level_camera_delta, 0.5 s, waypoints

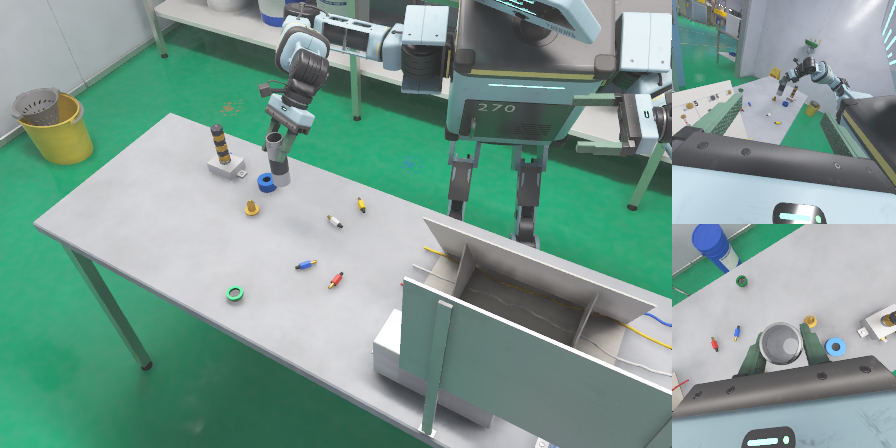R -195 863 1021, -46 79 -40, -66 0 75, 44. L 424 692 863, -98 7 18, 17 -14 98, 110. Camera 1073, -4 74 67, 100 6 0

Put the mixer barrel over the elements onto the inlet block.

R407445664499541500489 L501500500
